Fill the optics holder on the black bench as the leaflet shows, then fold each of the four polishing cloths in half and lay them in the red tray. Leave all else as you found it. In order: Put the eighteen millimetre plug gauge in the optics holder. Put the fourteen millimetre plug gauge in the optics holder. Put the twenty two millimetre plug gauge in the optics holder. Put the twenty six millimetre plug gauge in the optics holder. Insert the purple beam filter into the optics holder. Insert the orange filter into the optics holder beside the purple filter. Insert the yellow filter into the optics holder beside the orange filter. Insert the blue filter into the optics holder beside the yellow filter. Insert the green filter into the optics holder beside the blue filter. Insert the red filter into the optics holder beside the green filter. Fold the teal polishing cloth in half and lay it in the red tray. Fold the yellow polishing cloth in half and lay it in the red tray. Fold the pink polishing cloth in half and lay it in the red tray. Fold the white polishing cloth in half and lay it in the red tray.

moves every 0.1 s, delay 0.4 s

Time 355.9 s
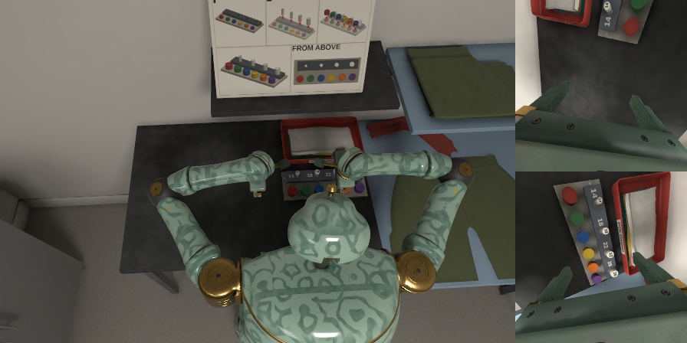C563 R567767380498594534494466594110e640721358 L500766378498594534505534406110e434738349

B439500500
B436500500
B436500499
R500500499 B439500499
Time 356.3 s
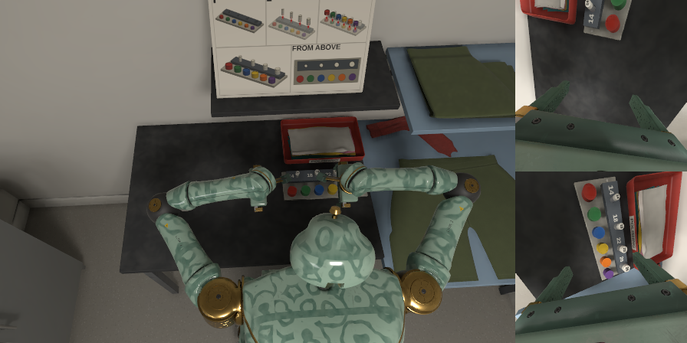C563 R567767368498594534494466594110e641721346 L501766366498594534505535406110e434738337

B445500500
L500500500 B455500500
B466500500
B480500500
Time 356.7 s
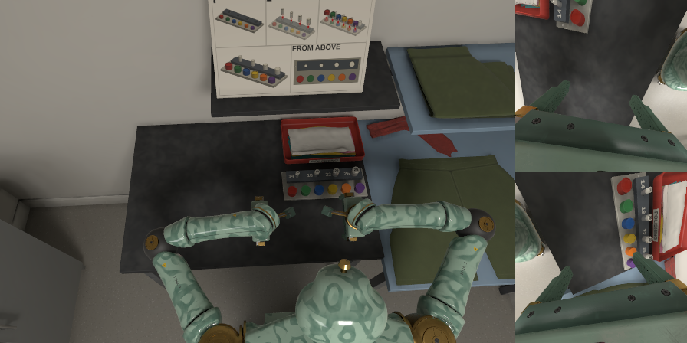C563 R569767338498594534494466594110e643721319 L503766336498594535505535406110e436738311

hold
hold
hold
hold
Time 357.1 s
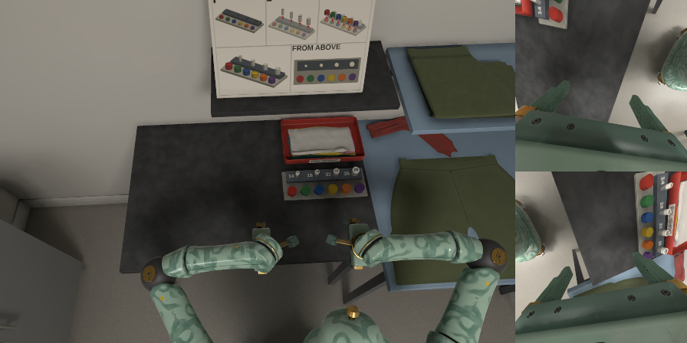C563 R570767322498594534494466594110e644721300 L504766319498594535505535406110e437738292

hold
hold
hold
hold
